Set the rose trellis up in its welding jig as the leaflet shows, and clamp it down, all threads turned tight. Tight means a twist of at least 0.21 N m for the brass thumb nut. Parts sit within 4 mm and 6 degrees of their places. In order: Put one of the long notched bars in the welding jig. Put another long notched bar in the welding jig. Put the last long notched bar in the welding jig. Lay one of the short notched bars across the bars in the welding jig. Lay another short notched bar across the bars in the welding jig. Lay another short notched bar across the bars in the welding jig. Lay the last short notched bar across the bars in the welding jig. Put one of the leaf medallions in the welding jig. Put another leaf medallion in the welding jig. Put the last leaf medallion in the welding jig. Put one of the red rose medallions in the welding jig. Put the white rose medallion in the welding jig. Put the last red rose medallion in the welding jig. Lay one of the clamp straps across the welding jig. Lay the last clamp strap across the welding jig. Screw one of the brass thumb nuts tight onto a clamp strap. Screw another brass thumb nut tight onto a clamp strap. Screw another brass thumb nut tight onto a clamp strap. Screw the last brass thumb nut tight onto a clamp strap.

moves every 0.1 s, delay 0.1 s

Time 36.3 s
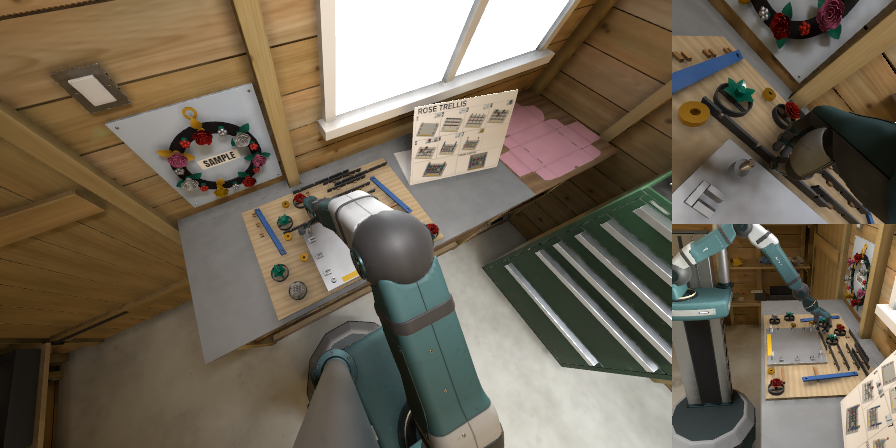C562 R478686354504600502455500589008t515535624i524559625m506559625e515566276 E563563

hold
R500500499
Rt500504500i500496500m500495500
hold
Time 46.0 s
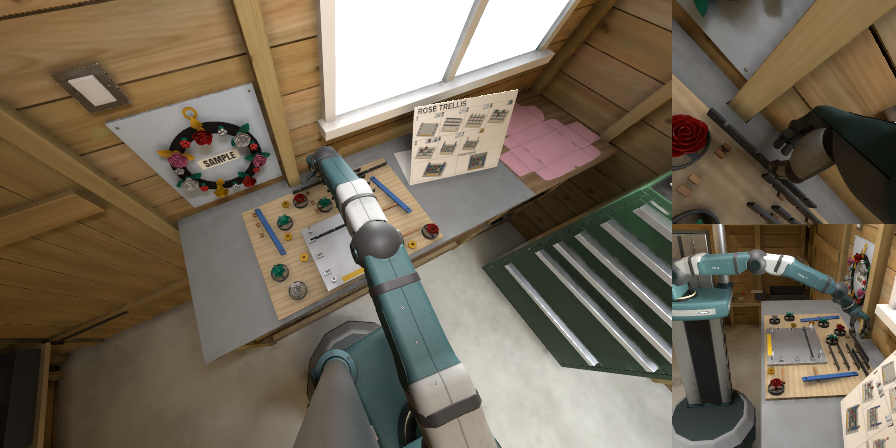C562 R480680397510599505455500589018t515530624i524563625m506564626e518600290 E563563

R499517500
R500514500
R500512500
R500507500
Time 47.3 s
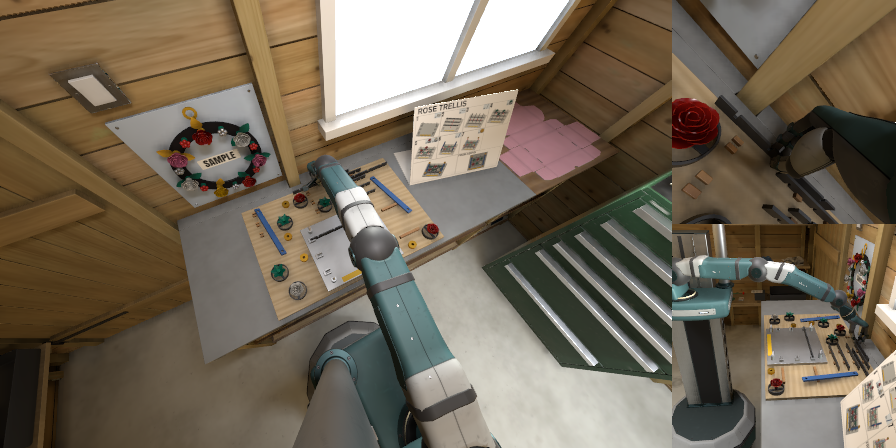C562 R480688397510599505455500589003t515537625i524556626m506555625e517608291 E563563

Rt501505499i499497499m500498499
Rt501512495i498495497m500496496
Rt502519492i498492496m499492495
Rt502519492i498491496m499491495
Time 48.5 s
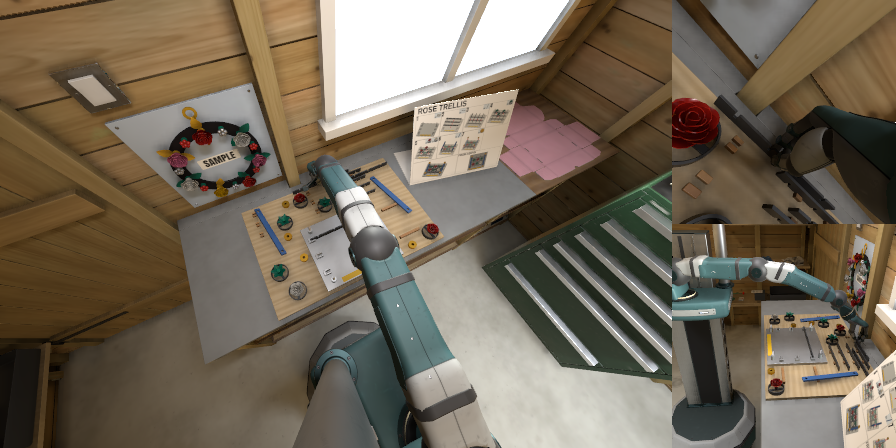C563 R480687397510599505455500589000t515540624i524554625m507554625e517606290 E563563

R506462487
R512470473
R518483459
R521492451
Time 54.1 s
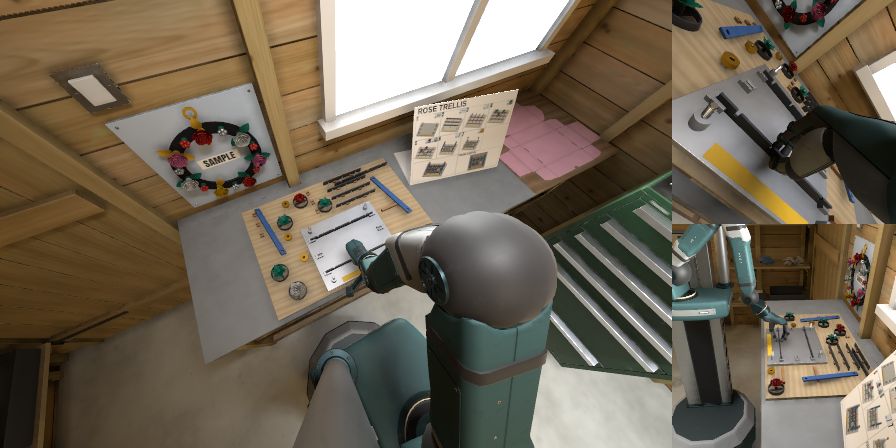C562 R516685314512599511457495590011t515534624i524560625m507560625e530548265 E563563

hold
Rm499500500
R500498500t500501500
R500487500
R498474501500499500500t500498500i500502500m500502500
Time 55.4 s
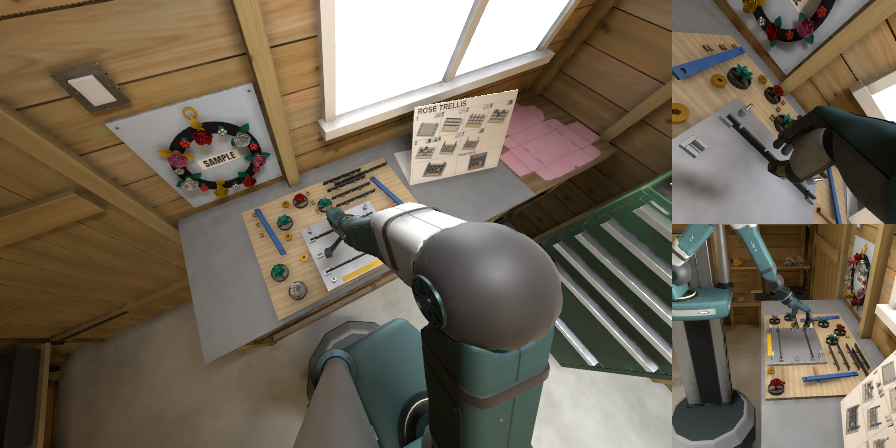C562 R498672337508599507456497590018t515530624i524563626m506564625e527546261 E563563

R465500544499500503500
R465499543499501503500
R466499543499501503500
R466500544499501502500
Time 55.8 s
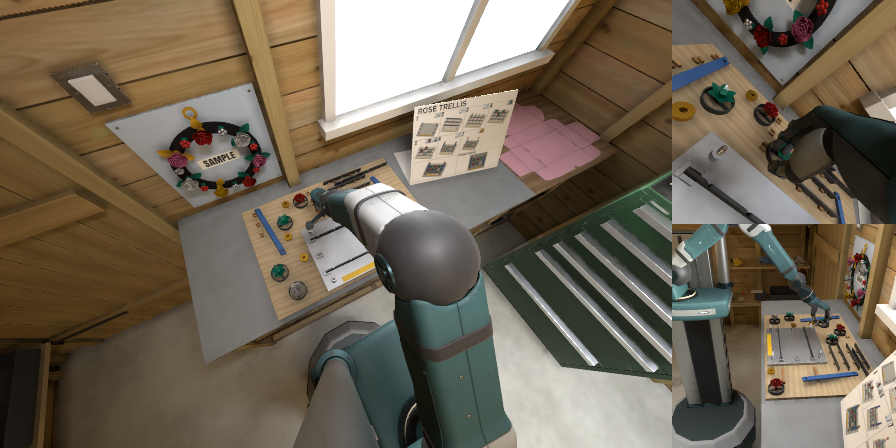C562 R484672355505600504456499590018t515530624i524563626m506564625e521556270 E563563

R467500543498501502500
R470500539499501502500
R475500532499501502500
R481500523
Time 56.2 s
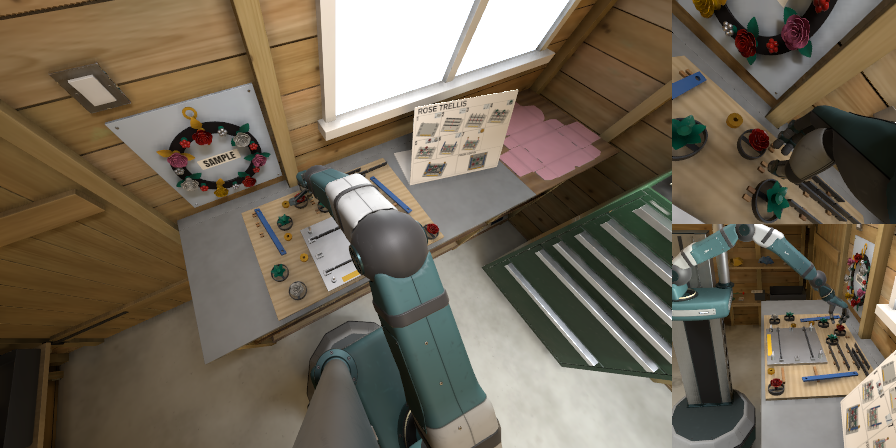C563 R471672372503600501457500590018t515530624i524563626m506564625e515569278 E563563

R490500513
hold
R500499500
hold
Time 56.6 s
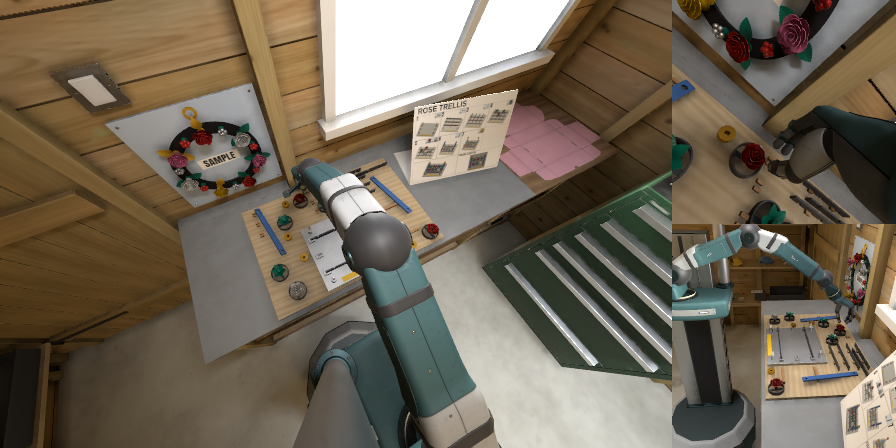C562 R467672377502600500458501591018t515530624i524563626m506564625e513577281 E563563

hold
B506500500
B516500501
B528500502
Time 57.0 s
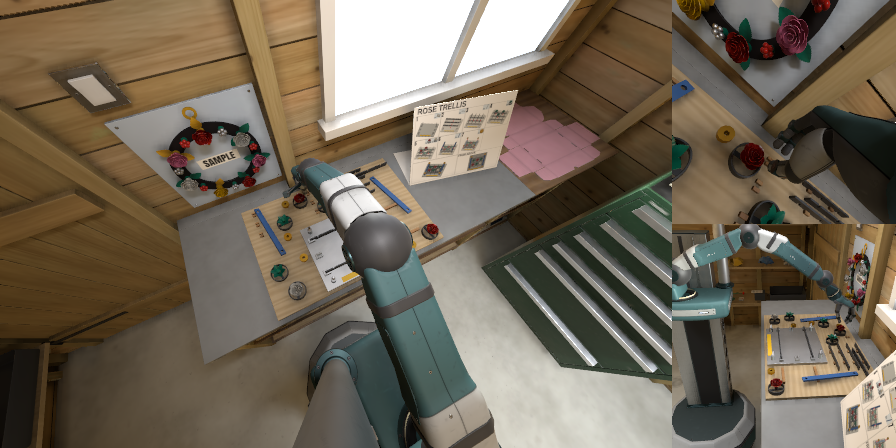C562 R468672377502600501458500591018t515530624i524563626m506564625e513576281 E563563

B539500503
B549500503
B557500504
B563500505
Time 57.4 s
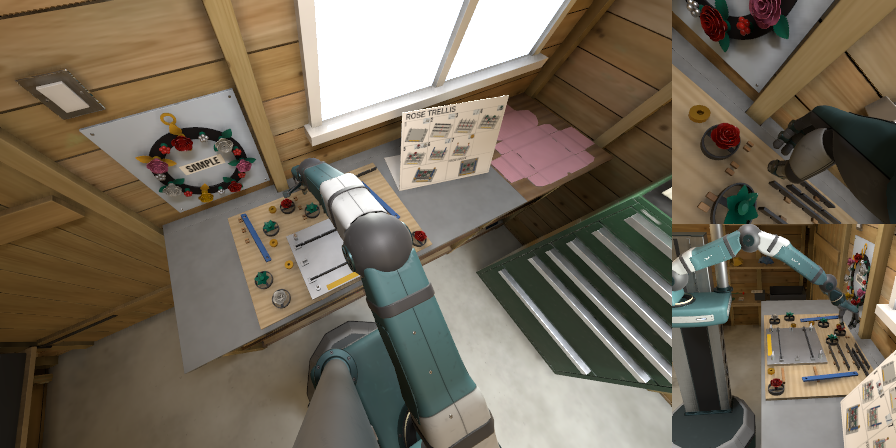C562 R467672377502600501458500591018t515530624i524563626m506564625e511576280 E563563

B567500506
B569501506
B570501506
R500500500 B568500505
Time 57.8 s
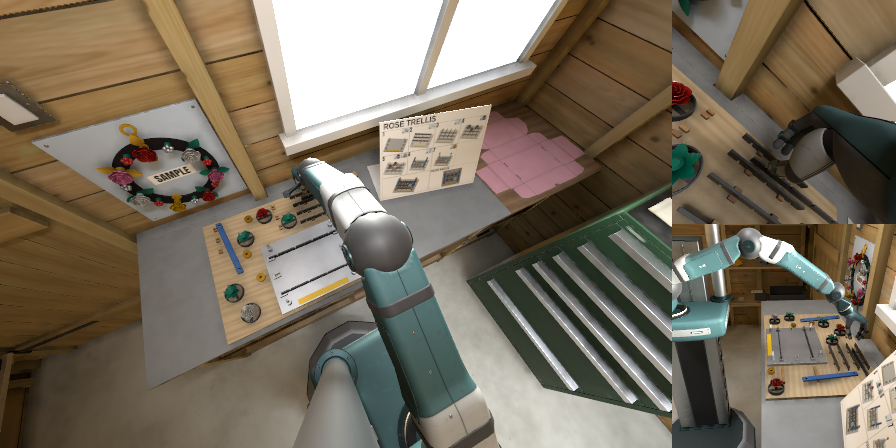C562 R467672377502600501458500591018t515530624i524563626m506564625e510576279 E563563

B563500504
B557500505
B549500505
B540500503
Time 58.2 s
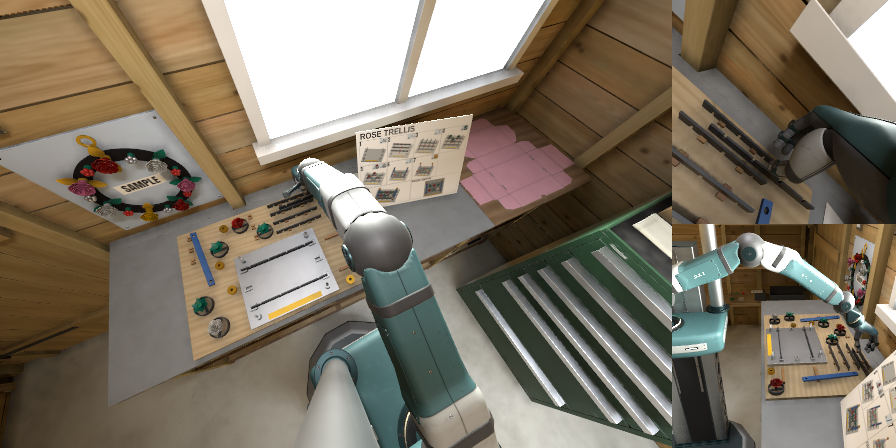C562 R467672377502600501458500591018t515530624i524563626m506564625e511576280 E563563

B528500502
B517500501
hold
hold
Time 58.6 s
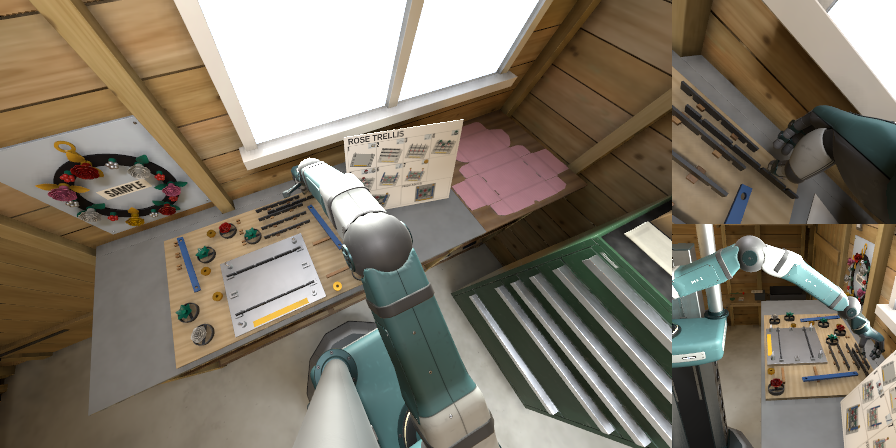C563 R467672376501600500458500591018t515530624i524563626m506564625e513576281 E563563

hold
hold
hold
R500512500
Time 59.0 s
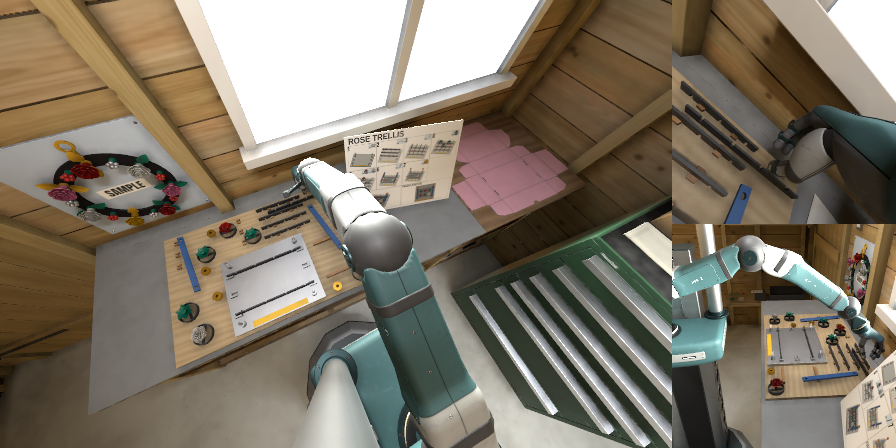C563 R467672377502600501458500591018t515530624i524563626m506564625e513576281 E563563

R500524500
R500528500500501500500
R500524501
R501519500
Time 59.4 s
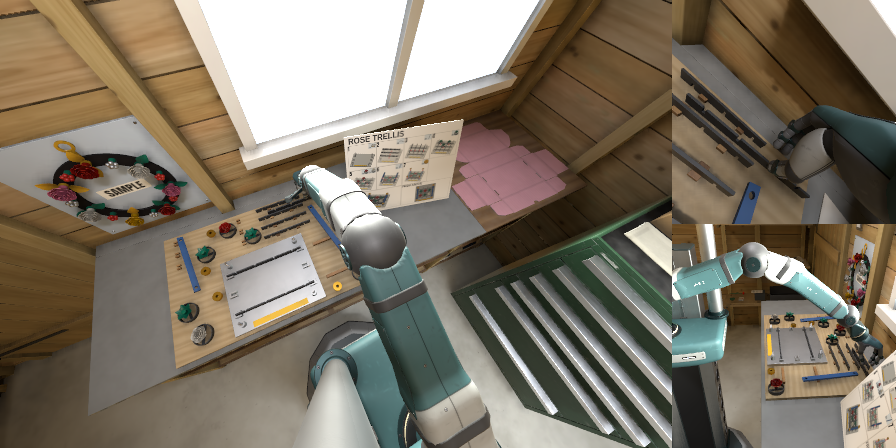C563 R467680377501600500458500591018t515530624i524563626m506564625e512581282 E563563

R501515500
R500513500
R500511499500500500500
R500507499
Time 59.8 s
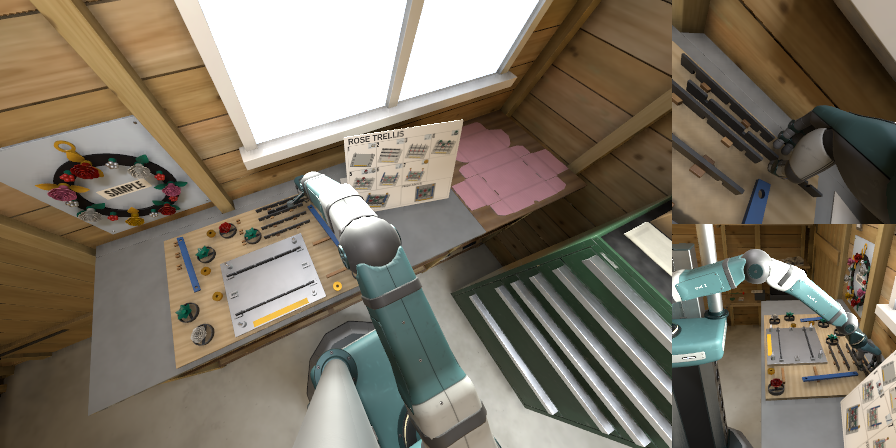C562 R467687377501600500458500591018t515530624i524563626m506564625e512585284 E563563

hold
hold
Rt500505500i500494500m500495500
hold
Rt500505500i499494500m500495500
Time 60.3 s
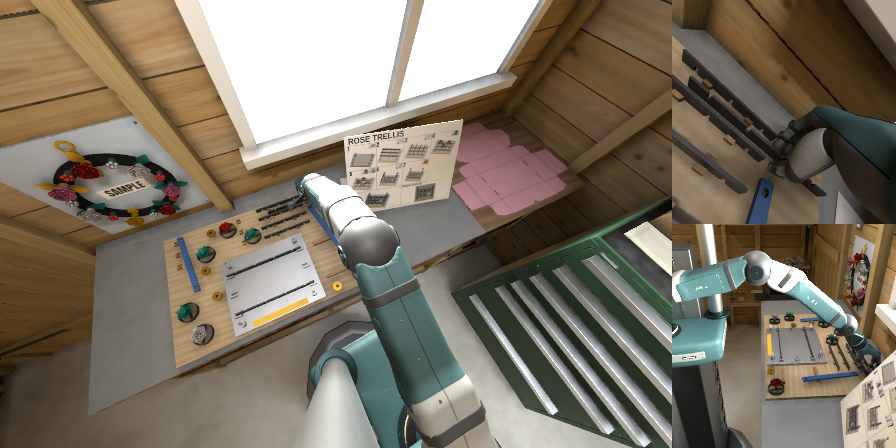C562 R467688377501600500458500591016t515531624i524562626m506563625e512587284 E563563

Rt500505500i499493500m500495500
Rt500504500i500494500m500495500
Rt500504500i500494499m500495500
Rt500499500i500499499m500495500
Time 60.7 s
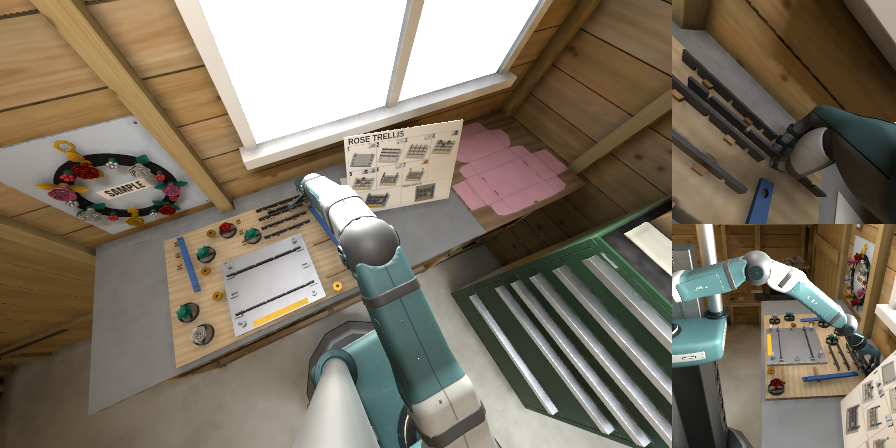C562 R467688377501600500458500591003t515537625i524554626m506556625e512587284 E563563

Rt500506498i499495498m500498499
Rt501516494i497491497m499495497
Rt503526489i497487495m499492494
Rt503526489i496486494m499490494
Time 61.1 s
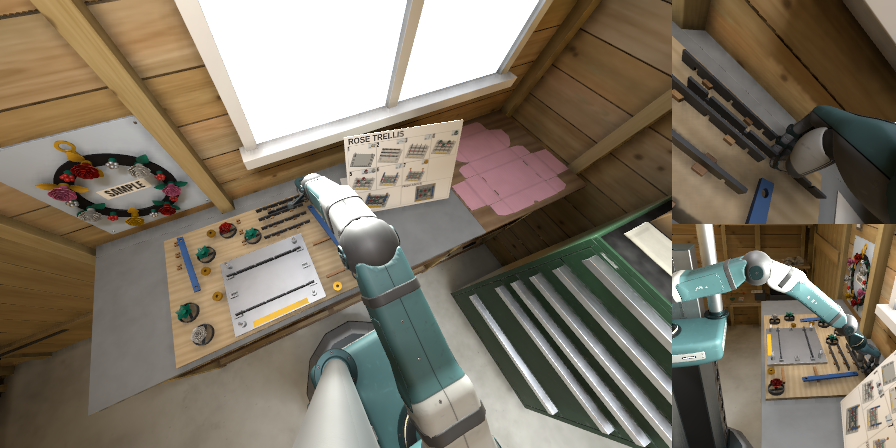C562 R467688377501600500458500591000t515538624i524553626m506553625e512587284 E563563

Ri496485494
hold
hold
R500489500
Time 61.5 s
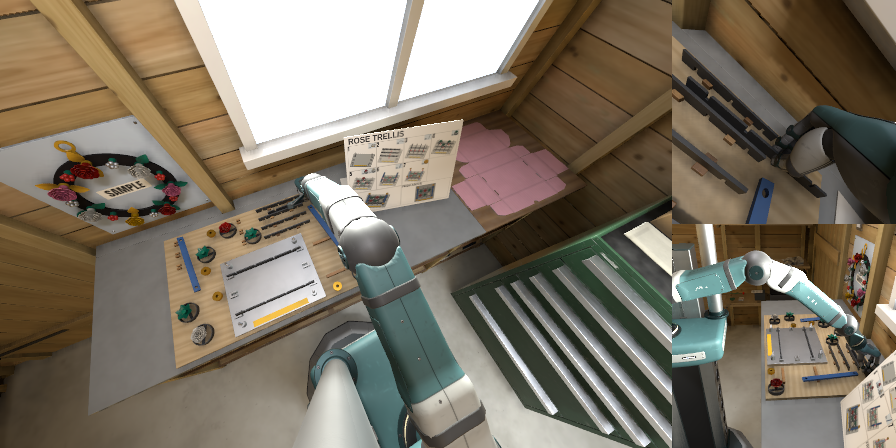C562 R467688377501600500458500591000t515540624i524552626m506553625e512587284 E563563

R500478500
R500473500
R500475500
R500485500
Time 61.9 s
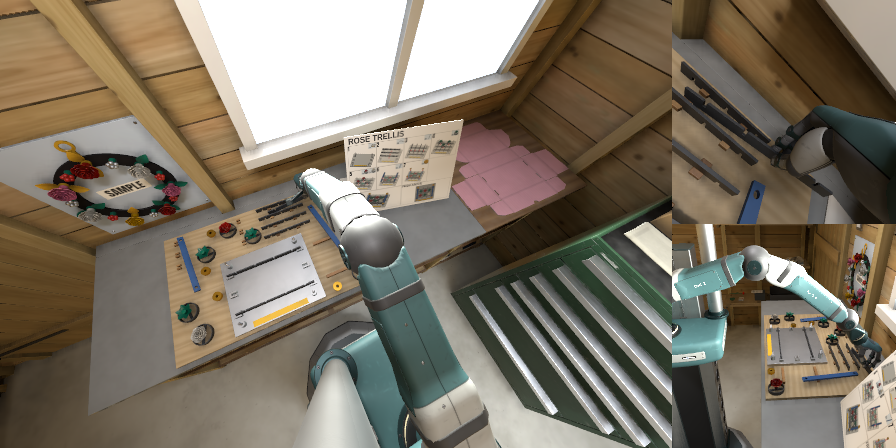C562 R467681377501600500458500591000t515539624i524552626m506553624e512582283 E563563

R500493499
R500499499
hold
hold
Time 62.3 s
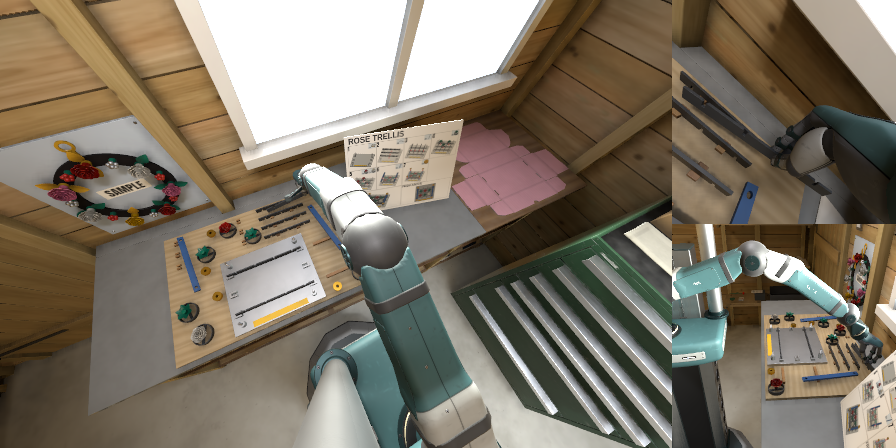C563 R467678377501600500458500591000t515539624i524552626m506553624e513580282 E563563

hold
hold
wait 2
R499499499
hold
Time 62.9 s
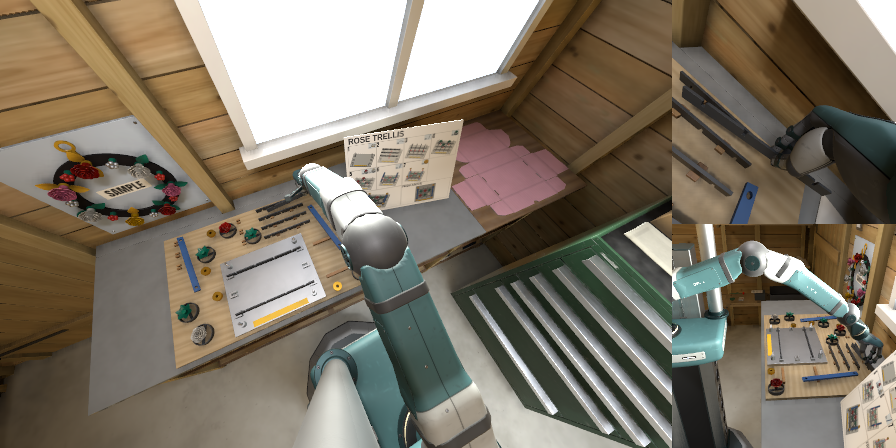C563 R467678377501600500458500591000t515539624i524552626m506553624e513580282 E563563

hold
hold
R500487499
R500476495500500501500
R502475480
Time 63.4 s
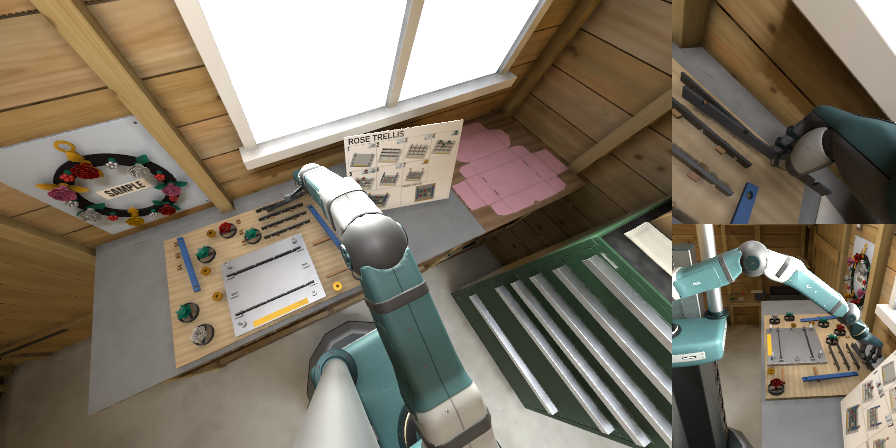C563 R467676376501600500458501591000t515539624i524552626m506553624e513579282 E563563

R504484463500500502500
R505491452501500502500
R506496448501500502500
R506499447500499502500
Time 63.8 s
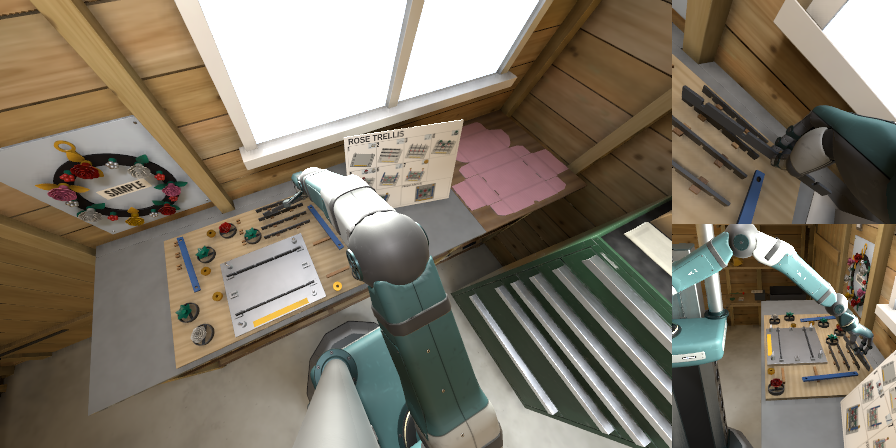C562 R469669364499600502458498591000t515539624i524552626m506553624e514565274 E563563

R506500447500499502500
R506500447500499502500
R505500446500499503500
R505500446500499503500
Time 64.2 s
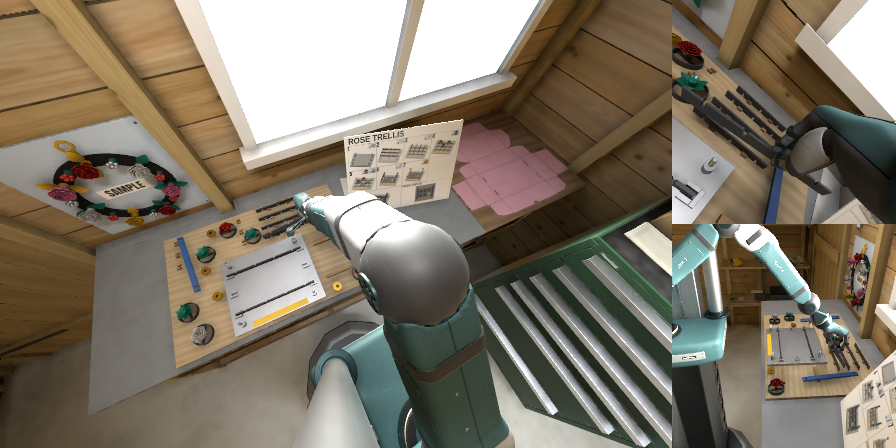C562 R471669343496600503457495590000t515539624i524552626m506553624e516552264 E563563

R505500447499498502500
R505500449499498502500i496485493m500491495
R505500453500498502500
R503500462500498502500
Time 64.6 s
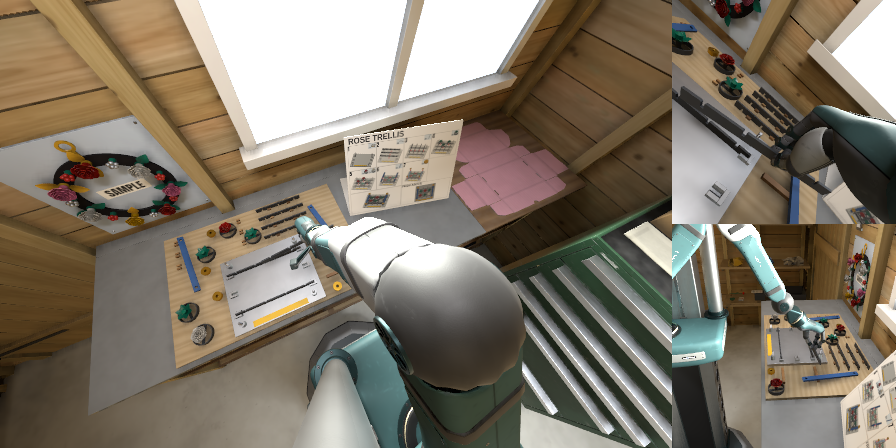C562 R474669322492600503456493589000t515539624i525552626m506553624e518544254 E563563

R502500472
R500500484499499501500t506525489i493490495m497487494
hold
hold
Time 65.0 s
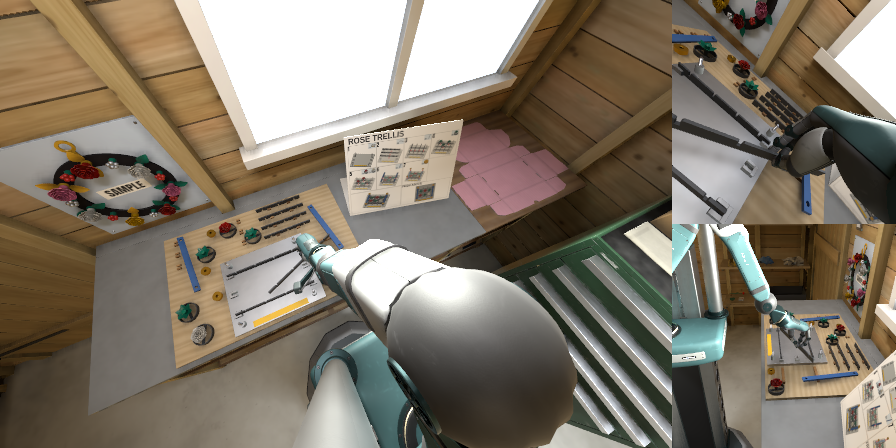C562 R475669310490599504454492588000t513539624i526549625m508555625e519541250 E563563

hold
Ri497485494m500490495 B499500500
B491500498
B477500493
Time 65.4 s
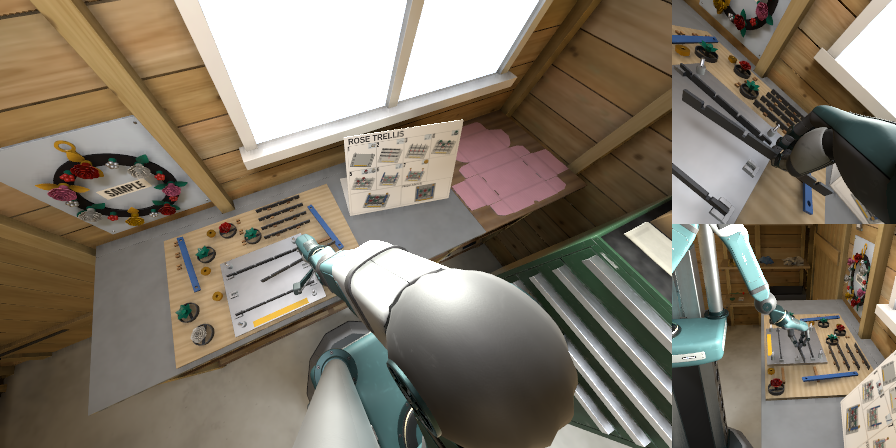C563 R475669309490599503454492588000t514539624i523552626m506553625e519541249 E563563

B461500487
B450501483
B444501481
B444501482
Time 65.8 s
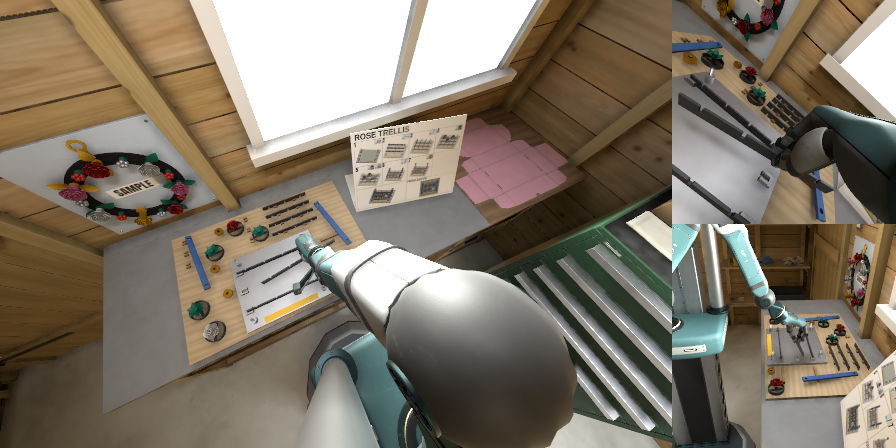C562 R475669309490599503454492588000t515539624i524552626m507553625e519541249 E563563

B449501485
B461501488
B476500493
hold
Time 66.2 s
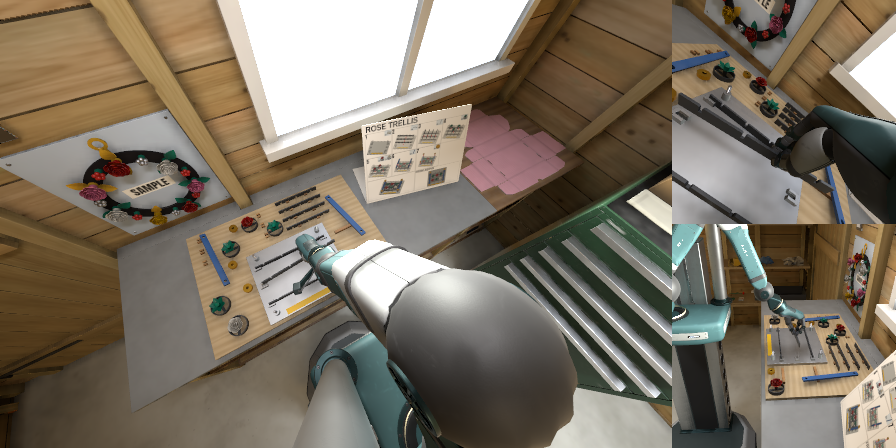C562 R475669310490599503454492588000t515539624i524552626m507553625e520541250 E563563

hold
hold
hold
hold
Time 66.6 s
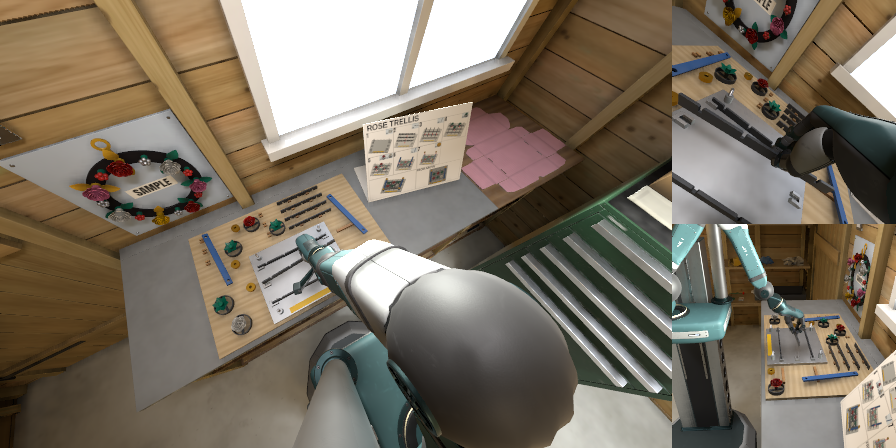C563 R475669309490599503454492588000t515539624i524552626m507553625e519541249 E563563

hold
hold
R500508499
R500516499t506525489i496485493
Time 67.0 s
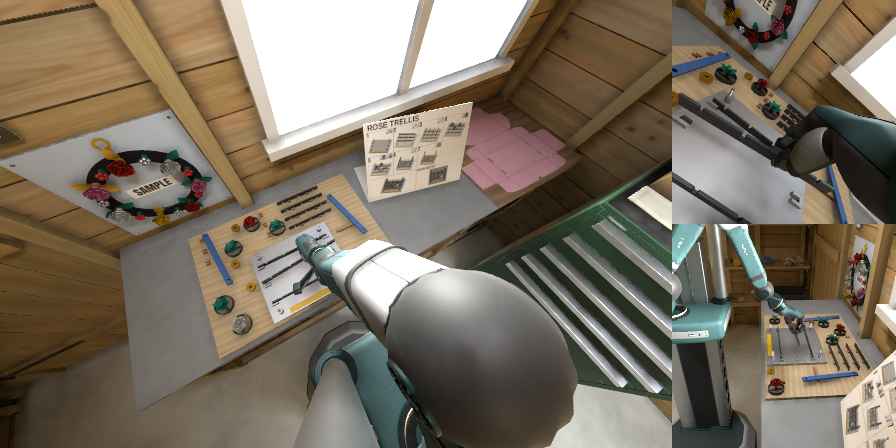C562 R475669309490599503454492588000t515539624i524552626m507553625e519541249 E563563

R500520500
R500516500
R500509499
R500503499
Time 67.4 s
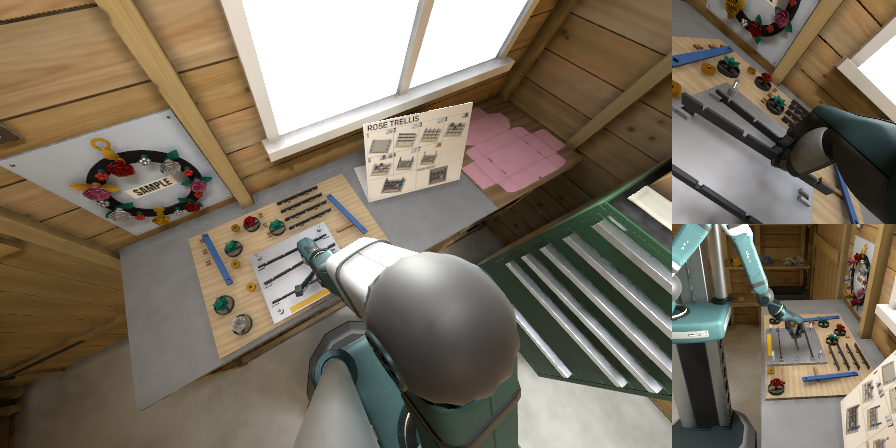C563 R475676309490599503454492588000t514539624i522552626m507553625e516545254 E563563

R500500500
hold
hold
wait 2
R498504499500502502500
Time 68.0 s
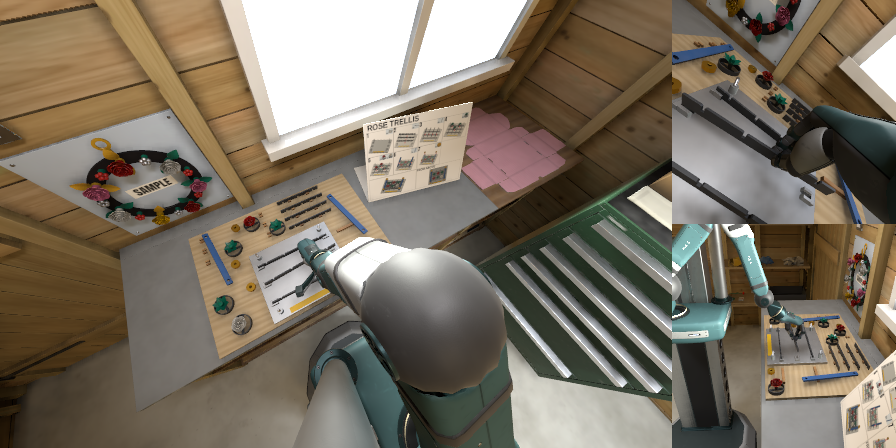C562 R475677309490599503454492588000t514539624i522552626m507553625e515546255 E563563

R497507499499503504500
R498507499
R499502500
hold
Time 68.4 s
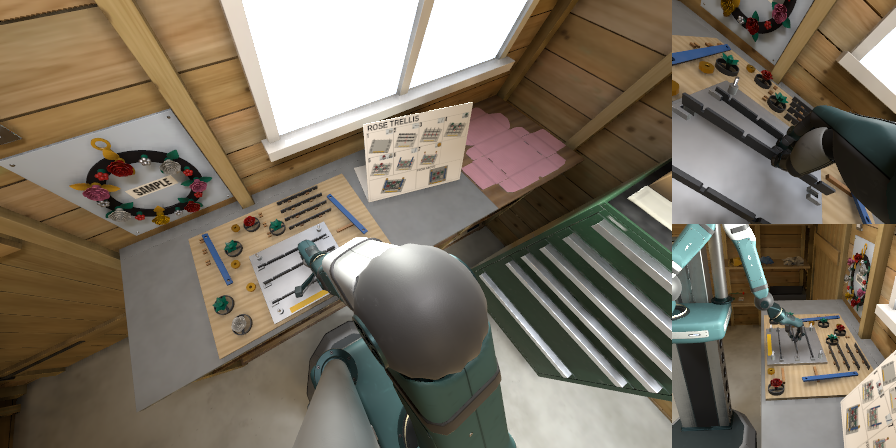C563 R474679309487599503457492590000t514539624i522552626m507553625e514547257 E563563

hold
hold
hold
hold
R501503500
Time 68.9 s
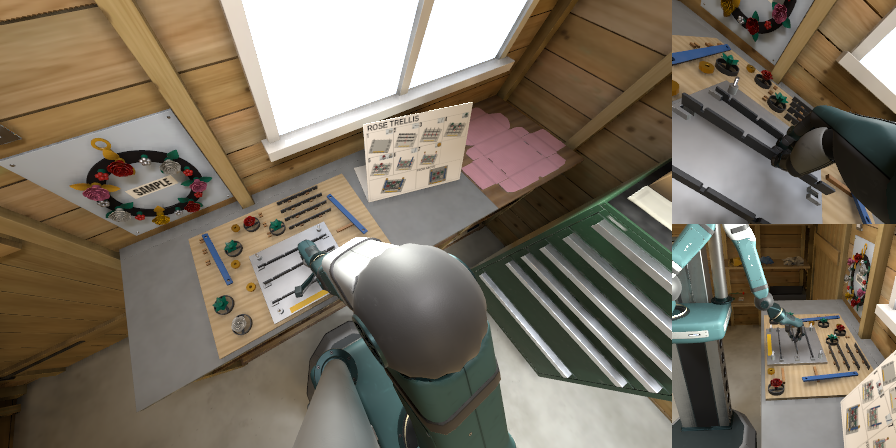C562 R474679309487599503457491590000t514539624i522552626m507553625e514548257 E563563

R501507500500501500500
R500508500
R499505499500500500500
R498503499
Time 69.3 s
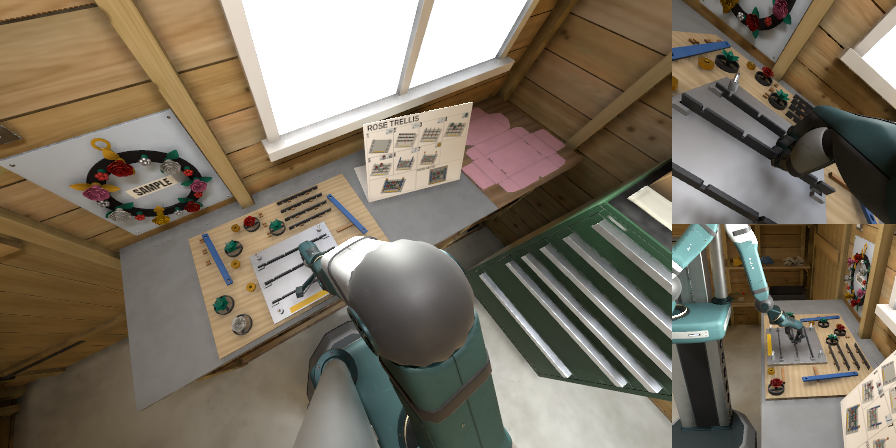C563 R474682309487599503457492590000t514539624i522552626m507553625e513549258 E563563

R498503499
R499505499
R500505499
R500503500
